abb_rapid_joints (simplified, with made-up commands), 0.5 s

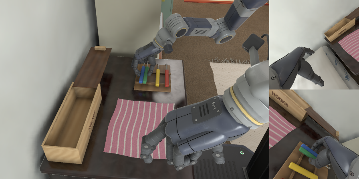R joints 59 33 -87 108 12 -76 37, 483 -151 41, 0 0 -100, 100 0 0, 25, tips 15 25 124, 24 65 125, 6 65 125, -10 43 56, -22 42 51. L joints 91 69 -49 116 75 -99 10, 383 409 282, -1 1 -100, -100 0 1, 96, tips 15 12 123, 24 -105 124, 6 -106 125, -10 -40 66, -21 -39 60. Torso joints 522. Base. Camera 443 651 626, 7 -76 -64, -100 -10 0
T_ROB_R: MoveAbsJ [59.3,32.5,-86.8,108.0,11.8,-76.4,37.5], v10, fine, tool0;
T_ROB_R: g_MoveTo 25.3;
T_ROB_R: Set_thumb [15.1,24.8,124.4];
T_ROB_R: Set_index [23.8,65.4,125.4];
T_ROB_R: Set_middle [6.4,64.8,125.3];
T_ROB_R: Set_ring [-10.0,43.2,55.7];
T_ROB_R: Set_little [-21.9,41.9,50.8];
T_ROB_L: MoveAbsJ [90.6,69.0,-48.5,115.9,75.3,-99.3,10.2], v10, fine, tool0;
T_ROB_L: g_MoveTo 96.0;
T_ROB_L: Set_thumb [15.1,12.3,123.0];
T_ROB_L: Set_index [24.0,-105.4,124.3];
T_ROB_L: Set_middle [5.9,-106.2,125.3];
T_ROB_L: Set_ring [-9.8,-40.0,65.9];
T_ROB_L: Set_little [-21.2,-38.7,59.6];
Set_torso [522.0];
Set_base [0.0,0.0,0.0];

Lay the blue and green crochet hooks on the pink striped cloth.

T_ROB_R: MoveAbsJ [33.4,36.6,-79.0,105.3,7.6,-86.3,53.1], v300, fine, tool0;
T_ROB_R: g_MoveTo 10.4;
T_ROB_R: Set_thumb [17.0,38.8,121.4];
T_ROB_R: Set_index [22.7,58.0,123.6];
T_ROB_R: Set_middle [6.1,58.4,123.1];
T_ROB_R: Set_ring [-10.2,43.5,55.6];
T_ROB_R: Set_little [-21.5,41.8,51.0];
T_ROB_L: MoveAbsJ [90.7,69.0,-48.5,116.0,75.3,-99.3,10.2], v10, fine, tool0;
T_ROB_L: Set_thumb [15.0,12.0,123.1];
T_ROB_L: Set_index [24.1,-105.4,124.3];
T_ROB_L: Set_middle [6.0,-106.2,125.3];
T_ROB_L: Set_ring [-9.8,-40.2,65.7];
T_ROB_L: Set_little [-21.3,-39.0,59.3];
